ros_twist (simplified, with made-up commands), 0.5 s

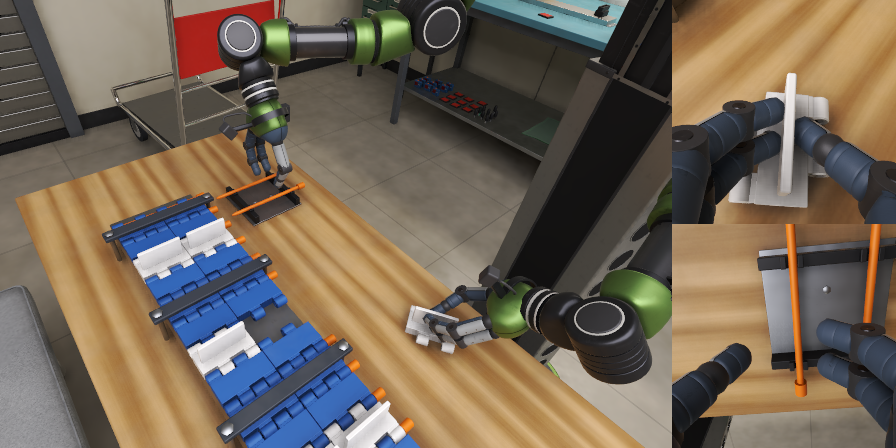R 564 -228 100, 0 0 -100, 28 -96 0, 39, tips 0 -29 145, 12 28 147, -12 28 147. L 410 148 41, 57 -51 -64, -67 -74 0, 3, tips 0 13 146, 12 -8 147, -12 -8 147. Base. Camera 742 414 581, -34 -65 -68, -91 40 7

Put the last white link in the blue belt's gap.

right_twist: {linear: {x: 0.000, y: 0.000, z: 0.000}, angular: {x: 0.00, y: 0.00, z: 0.00}}
right_gripper: {position: 0.040}
right_thumb: {thumb_x: 0.000, thumb_y: 0.000, thumb_z: 0.000}
right_index: {index_x: 0.000, index_y: 0.000, index_z: 0.000}
right_middle: {middle_x: 0.000, middle_y: 0.000, middle_z: 0.000}
left_twist: {linear: {x: 0.095, y: -0.047, z: 0.080}, angular: {x: 0.00, y: 0.01, z: 0.41}}
left_gripper: {position: 0.000}
left_thumb: {thumb_x: 0.000, thumb_y: -0.022, thumb_z: -0.011}
left_index: {index_x: 0.000, index_y: 0.014, index_z: -0.007}
left_middle: {middle_x: 0.000, middle_y: 0.014, middle_z: -0.007}
cmd_vel: {linear: {x: 0.000, y: 0.000}, angular: {z: 0.000}}
